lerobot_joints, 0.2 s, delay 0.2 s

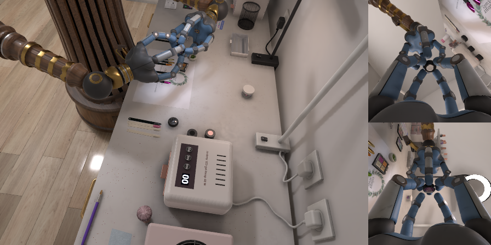R joints 54 37 -92 80 134 -59 -57, 631 32 910, 1 100 1, 71 -1 71, 44, tips 0 -32 179, 32 0 179, 0 32 179, -32 0 179. L joints 87 -2 -75 94 89 -81 -87, 630 60 909, 36 -93 1, 2 0 -100, 31, tips 0 26 178, 25 0 178, 0 -25 178, -26 0 178. Torso joints 391. Camera 1131 -360 1442, -40 38 -84, 61 79 7
{"right_j1.pos": 54.5, "right_j2.pos": 37.1, "right_j3.pos": -92.3, "right_j4.pos": 79.9, "right_j5.pos": 133.8, "right_j6.pos": -59.1, "right_j7.pos": -56.5, "right_grip.pos": 22, "right_thumb_x.pos": 0.0, "right_thumb_y.pos": -31.7, "right_thumb_z.pos": 178.7, "right_index_x.pos": 32.1, "right_index_y.pos": 0.3, "right_index_z.pos": 179.0, "right_middle_x.pos": -0.1, "right_middle_y.pos": 31.7, "right_middle_z.pos": 178.5, "right_ring_x.pos": -32.3, "right_ring_y.pos": -0.3, "right_ring_z.pos": 179.1, "left_j1.pos": 86.6, "left_j2.pos": -1.6, "left_j3.pos": -74.6, "left_j4.pos": 94.3, "left_j5.pos": 88.5, "left_j6.pos": -81.0, "left_j7.pos": -87.2, "left_grip.pos": 16, "left_thumb_x.pos": 0.0, "left_thumb_y.pos": 25.9, "left_thumb_z.pos": 178.2, "left_index_x.pos": 25.2, "left_index_y.pos": 0.3, "left_index_z.pos": 178.1, "left_middle_x.pos": 0.0, "left_middle_y.pos": -25.0, "left_middle_z.pos": 178.3, "left_ring_x.pos": -25.6, "left_ring_y.pos": -0.1, "left_ring_z.pos": 178.2, "t1.pos": 391.0}

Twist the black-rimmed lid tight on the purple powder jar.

{"right_j1.pos": 54.4, "right_j2.pos": 37.2, "right_j3.pos": -92.3, "right_j4.pos": 79.8, "right_j5.pos": 133.8, "right_j6.pos": -59.1, "right_j7.pos": -56.5, "right_grip.pos": 22, "right_thumb_x.pos": 0.0, "right_thumb_y.pos": -31.7, "right_thumb_z.pos": 178.7, "right_index_x.pos": 32.4, "right_index_y.pos": 0.5, "right_index_z.pos": 179.0, "right_middle_x.pos": -0.1, "right_middle_y.pos": 31.9, "right_middle_z.pos": 178.5, "right_ring_x.pos": -31.9, "right_ring_y.pos": -0.5, "right_ring_z.pos": 178.4, "left_j1.pos": 81.8, "left_j2.pos": 6.5, "left_j3.pos": -77.2, "left_j4.pos": 91.9, "left_j5.pos": 96.3, "left_j6.pos": -76.7, "left_j7.pos": -87.7, "left_grip.pos": 8, "left_thumb_x.pos": 0.0, "left_thumb_y.pos": 20.7, "left_thumb_z.pos": 175.9, "left_index_x.pos": 16.6, "left_index_y.pos": 0.0, "left_index_z.pos": 174.2, "left_middle_x.pos": -0.2, "left_middle_y.pos": -16.0, "left_middle_z.pos": 174.3, "left_ring_x.pos": -17.2, "left_ring_y.pos": -0.3, "left_ring_z.pos": 174.4, "t1.pos": 391.0}
